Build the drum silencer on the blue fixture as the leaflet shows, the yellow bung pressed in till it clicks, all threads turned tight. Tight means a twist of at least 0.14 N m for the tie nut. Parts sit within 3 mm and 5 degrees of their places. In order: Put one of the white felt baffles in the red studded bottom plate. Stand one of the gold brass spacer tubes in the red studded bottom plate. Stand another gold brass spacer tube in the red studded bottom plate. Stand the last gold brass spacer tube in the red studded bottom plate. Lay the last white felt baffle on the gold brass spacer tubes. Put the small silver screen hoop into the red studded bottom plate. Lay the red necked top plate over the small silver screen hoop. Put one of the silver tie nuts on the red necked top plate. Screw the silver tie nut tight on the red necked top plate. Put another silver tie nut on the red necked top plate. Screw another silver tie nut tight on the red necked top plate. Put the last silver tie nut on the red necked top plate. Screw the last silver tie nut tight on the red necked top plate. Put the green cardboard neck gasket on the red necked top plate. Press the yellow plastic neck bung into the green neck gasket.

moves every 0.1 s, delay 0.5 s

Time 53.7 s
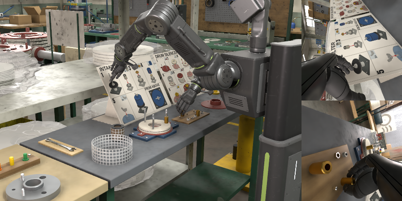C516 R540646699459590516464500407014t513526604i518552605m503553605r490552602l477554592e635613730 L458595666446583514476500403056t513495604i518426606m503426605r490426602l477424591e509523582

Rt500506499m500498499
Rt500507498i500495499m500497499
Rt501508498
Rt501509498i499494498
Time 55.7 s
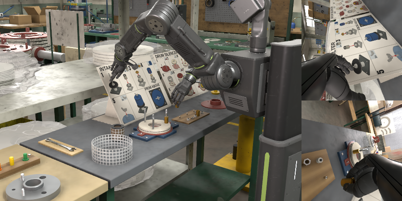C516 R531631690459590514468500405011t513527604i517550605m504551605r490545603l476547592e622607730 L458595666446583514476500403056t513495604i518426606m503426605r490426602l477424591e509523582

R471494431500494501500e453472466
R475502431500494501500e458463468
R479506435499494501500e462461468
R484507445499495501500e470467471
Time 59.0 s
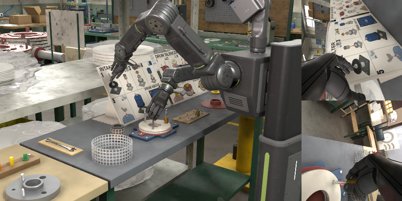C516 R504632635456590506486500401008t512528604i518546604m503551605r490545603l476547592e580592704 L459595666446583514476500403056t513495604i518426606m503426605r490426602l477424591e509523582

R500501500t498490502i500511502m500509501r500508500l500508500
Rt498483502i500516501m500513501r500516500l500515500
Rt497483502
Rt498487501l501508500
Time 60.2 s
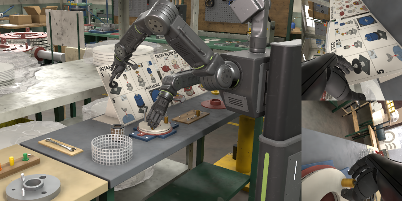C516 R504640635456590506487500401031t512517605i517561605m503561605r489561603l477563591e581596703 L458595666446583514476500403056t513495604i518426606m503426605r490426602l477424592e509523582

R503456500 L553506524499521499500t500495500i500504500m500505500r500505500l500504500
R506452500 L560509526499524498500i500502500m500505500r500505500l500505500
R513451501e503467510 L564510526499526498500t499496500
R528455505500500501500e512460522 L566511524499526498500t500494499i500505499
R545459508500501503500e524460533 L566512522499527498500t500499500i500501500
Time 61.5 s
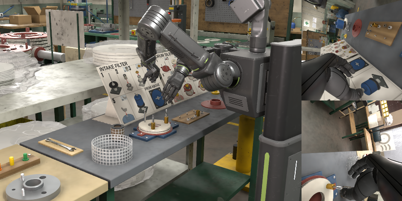C516 R522611639453588507485500401031t512518605i517561605m503561605r490561603l477563591e588575715 L499603683463586536427498431036t513485604i518437606m503436605r490436602l477434592e503528587

R530501505 L557530515498527498500
L556531515499527498500
L556532514499527498500
L556532513498527498500e493544548
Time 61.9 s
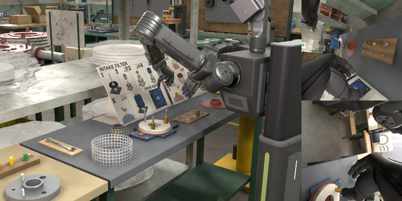C516 R540608642449586508484500401031t512518605i517561605m503561605r490561603l477563591e601571726 L514609688474587542413498451036t513485604i518436606m503436605r490436602l477434592e499533595

L547527510499523498500e492546538
L532518506499515499500e492539523
Le495523511
hold
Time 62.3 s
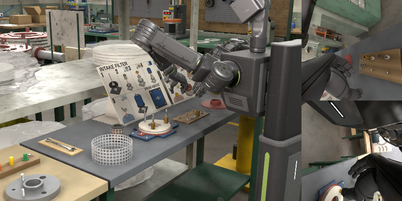C516 R552608644448585509483500401031t512518605i517561605m503561605r490561603l477563591e609571730 L534619693489588545402498480036t513485604i518436606m503436605r490436602l477434592e495541609

hold
hold
hold
hold
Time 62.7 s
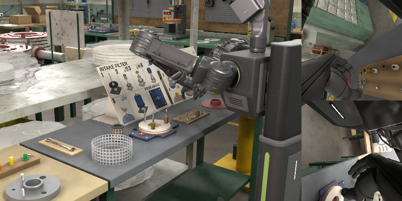C516 R552608645448585509483500401031t512518605i517561605m503561605r490561603l477563591e609571730 L547627696501589545400499503036t513485604i518436606m503436605r490436602l477434592e493552621

L499499500
L494497501502498501500
L485493502503496502500e500492492
L474488503505492503500e501485486
L463482505507489503500e501480479
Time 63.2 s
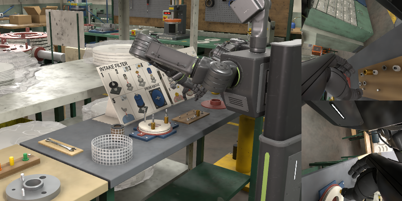C516 R552608644448585509483500401031t512518605i517561605m503561605r490561603l477563591e609571730 L548627697502589545400500504036t513485604i518436606m503436605r490436602l477434592e493555622

L452475505510486504500e501477471
L441468504512482505500e503473464
L429460502515479507500e505470457
L419452499517475508500e508468450
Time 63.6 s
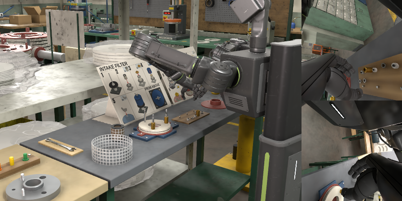C516 R552608645448585509483500401031t512518605i517561605m503561605r490561603l477563591e609571730 L545627697500589547400499502036t513485604i518436606m503436605r490436602l477434592e493554621

L410443493520471509500e510471443
L402436484523467509500e513475436
L397430473525464509500e515480431
L393428460526462508500e517488427
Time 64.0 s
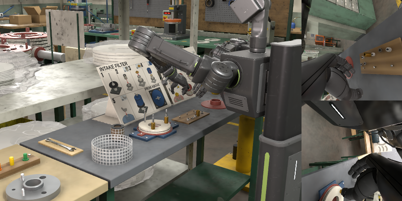C516 R552608645448585509483500401031t512518605i517561605m503561605r490561603l477563591e609571730 L533621699491584553401496490036t513485604i518436606m503436605r490436602l477434592e493548613

L393429447527459507500e519497426
L396435435526457505500
L402445425525456503500
L411459418523457499500e516528434
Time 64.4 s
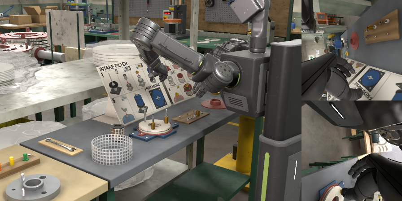C516 R552608644448585509483500401031t512518605i517561605m503561605r490561603l477563591e609571730 L502602697465569564410494457036t513485604i518436606m503436605r490436602l477434592e495539596

L423476417520459496500e513538441
L436495422517462491500e508547450
L450513432513466487500e504551461
L465528447509472483500e499554472
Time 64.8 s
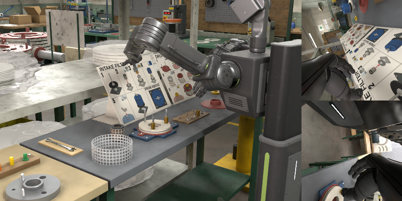C516 R552608644448585509483500401031t512518605i517561605m503561605r490561603l477563591e609571730 L469580681435548559435506424036t513485604i518436606m503436605r490436602l477434592e500537573

L479539464505478480500e494555483
L492546482501485479500e490552493
L503548498497492478500e486548503
L512547510493497480500e483543510
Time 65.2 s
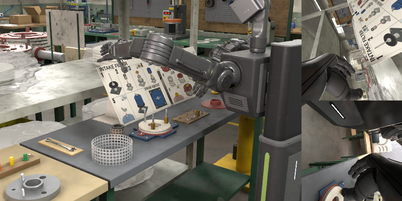C516 R552608644448585509483500401031t512518605i517561605m503561605r490561603l477563591e609571730 L444572656417541537472527408036t513485604i518436606m503436605r490436602l477434592e505547554

L518543517489502482500e482535516
L522538521486506484500e483528520
L524533522485509487500e483521522
L524528521484511489500e484517522
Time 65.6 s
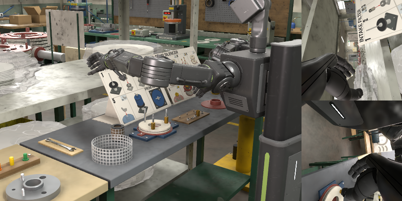C516 R552608644448585509483500401031t512518605i517561605m503561605r490561603l477563591e609571730 L436584644420556522500536407036t513485604i518436606m503436605r490436602l477434592e505563546

L524522519484513491500
L522516517485513493500
L521511514487512495500
L518508512490511496500
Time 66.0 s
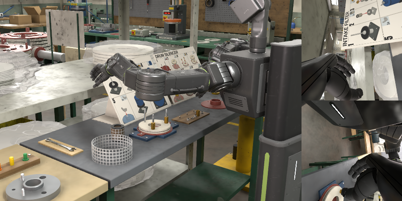C516 R552608644448585509483500401031t512518605i517561605m503561605r490561603l477563591e609571730 L441598648432572516505525403036t513485604i518436606m503436605r490436602l477434592e500574550

L515505508492509497500
L511503506494506498500
Le498497504
hold
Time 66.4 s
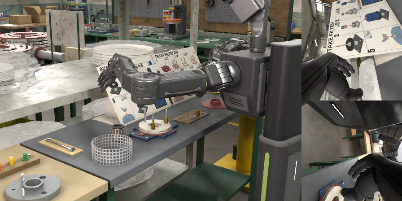C516 R552608644448585509483500401031t512518605i517561605m503561605r490561603l477563591e609571730 L448606654441580511494509401036t513485604i518436606m503436605r490436602l477434592e495579556

hold
hold
R500502510500502499500t500499500i500501501m500501500r500501500l500501500
R499505522500504499500t500497500i500503501m500503500r500503500l500502500
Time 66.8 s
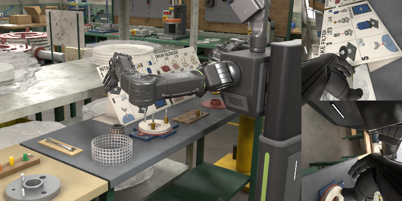C516 R552608644448585509483500401031t512518605i517561605m503561605r490561603l477563591e609571730 L452608657445583509485501401036t513485604i518436606m503436605r490436602l477434592e493581560

R498510539500507498500
R498514551500510498500
R499518559499512497500
R501522563499513497500
R505526564499513496500
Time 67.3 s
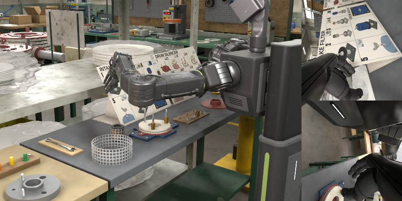C516 R552608645448585509483500401031t512518605i517561605m503561605r489561603l477564591e610571730 L452608657445583509484500401036t513485604i518436606m503436605r490436602l477434592e493582561

R508529564500513497500
R512532562500512497500
R514535560500512497500
R516536556499512497500
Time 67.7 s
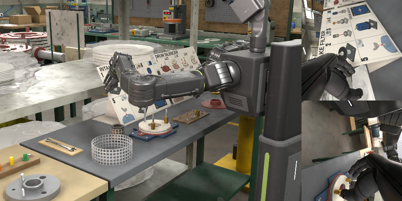C516 R551612658451586513474500403036t512515605i517563606m503564605r489564603l477565591e620574735 L452608657445583509484500401036t513485604i518436606m503436605r490436602l477434592e493582561

R517535550499511497500e540512498
R515529541499509498500e534508498
R513523531500507498500
R509514519500504499500
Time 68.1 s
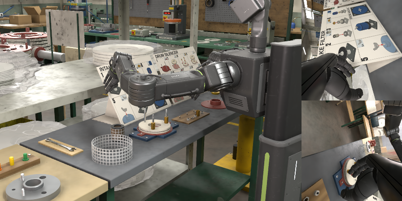C516 R552620678456588518462500408036t512515605i517563606m503564605r489564603l477565591e636580738 L452608657445583509484500401036t513485604i518436606m503436605r490436602l477434592e493582561

hold
R503503504
hold
hold
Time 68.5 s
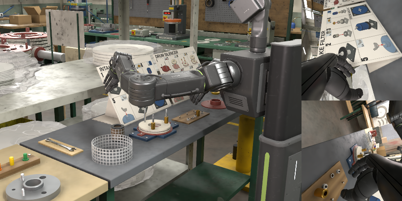C516 R557631694461590521452500413036t512515605i517563606m503564605r489564603l477565591e650584738 L452608657445583509484500401036t513485604i518436606m503436605r490436602l477434592e493582561

hold
R501510500
R501520499
R501525499
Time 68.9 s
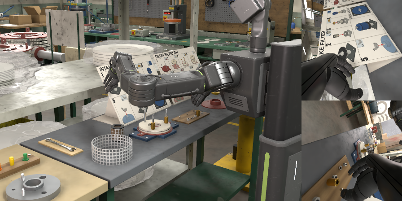C516 R559634699462590522449500414036t512515605i517563606m503564605r489564603l477565591e653585738 L452608657445583509484500401036t513485604i518436606m503436605r490436602l477434592e493582561

R501524499
R501521499
R501518500
hold
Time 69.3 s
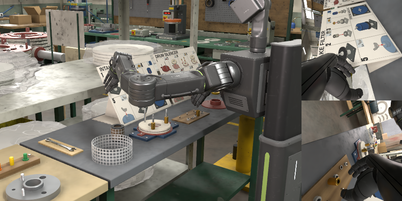C516 R559636699463590523449500414036t512515605i517563606m503564605r489564603l477565591e654585737 L452608657445583509484500401036t513485604i518436606m503436605r490436602l477434592e493582561

R501507500
hold
hold
hold
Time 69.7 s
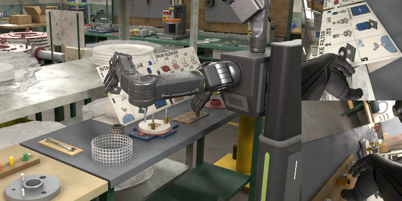C516 R559643699463590522449500414036t512515605i517563606m503564605r489564603l477565591e653589737 L452608657445583509484500401036t513485604i518436606m503436605r490436602l477434592e493582561

Rt500504500i500495500m500497500r500496500l500496500
Rt500510500i500493500m500491500r500491500l500494500
Rt500506500i500493500m500489500r500494500
Rt500505500i500493500m500494500r500494500l500495500
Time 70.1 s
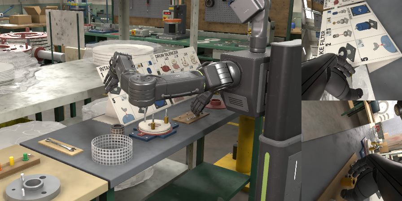C516 R559646699463590523449500414036t512515605i517563606m503564605r489564603l477565591e653591737 L452608657445583509484500401036t513485604i518436606m503436605r490436602l477434592e493582561

Rt500504500m500496500r500496500l500495500
Rt501504499i500496499m500499499
Rt501509498i500495498m500496499l500497500
Rt500501500i500498500m500499500r500497500l500497500
Rt500504499i500495499m500499500r500493500l500493500
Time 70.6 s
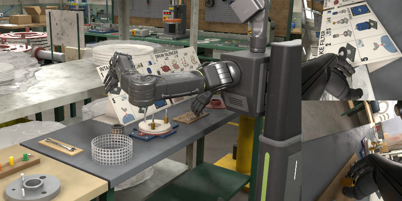C516 R559646699463590523449500414022t512522605i517557606m503556606r489557603l477560591e653591737 L452608657445583509484500401036t513485604i518436606m503436605r490436602l477434592e493582561

Rt501509497i500493498m500498499
Rt501512497i500492498
Rt501512497m500497499
Ri499492497r500499500l500499500
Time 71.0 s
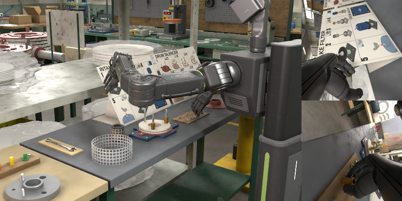C516 R559646699463590523449500414014t513526604i518552605m503552605r489553603l477555591e653591737 L452608657445583509484500401036t513485604i518436606m503436605r490436602l477434592e493582561

Rt502512496i499490497m500496499r500498500l500498500
Rm500495499
hold
Rt501510497i499493497
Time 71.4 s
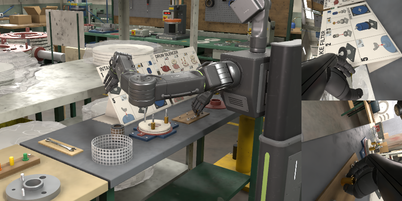C516 R559646699463590523449500414012t512527604i518551606m503552605r489547603l477549591e653591737 L452608657445583509484500401036t513485604i518436606m503436605r490436602l477434592e493582561

Rt501508498i499494498m500496499
hold
R501498500
R501491500i500494498m501497498
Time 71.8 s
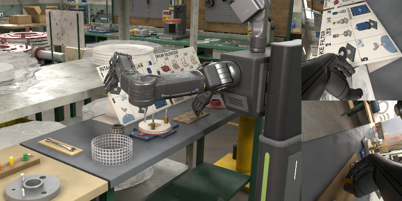C516 R559646699463590523449500414011t512528604i518550605m503552605r489545603l477547591e653591737 L452608657445583509484500401036t513485604i518436606m503436605r490436602l477434592e493582561

R500482499
R493472497
R483465495500499500500
R466462490500497500500e463482505
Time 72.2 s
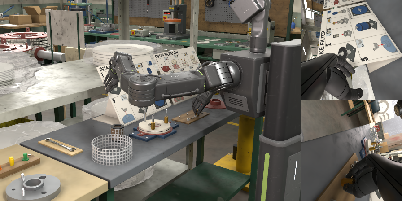C516 R559646699463590523449500414011t513527604i517550605m503551606r490545603l477546591e653591737 L452608657445583509484500401036t513485604i518436606m503436605r490436602l477434592e493582561

R451463485500495500500e445481503
R440465478500494501500
R435469473500494501500t500511497
R434472468500493501500t501512496i500493498
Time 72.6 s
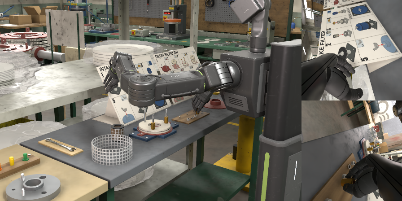C516 R558642699463590523449500414011t513527604i518550605m504551605r490545603l477546591e653589737 L452608657445583509484500401036t513485604i518436606m503436605r490436602l477434592e493582561

R434475465500493501500t501513496m500496499
R435480460500493501500e427492475
R436484457500493501500i499492497m500495498
R438489453500494501500
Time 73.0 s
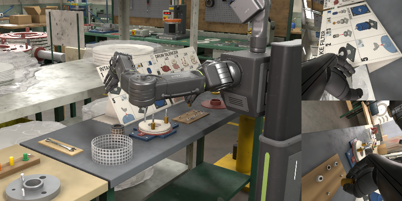C516 R546631695462590521452500412011t513527604i518549605m504551605r490545603l477546591e639584738 L452608657445583509484500401036t513485604i518436606m503436605r490436602l477434592e493582561

R441492450500494501500
R444495448500494501500
R449498449500494501500e445503452
R459500456500495502500e457502458
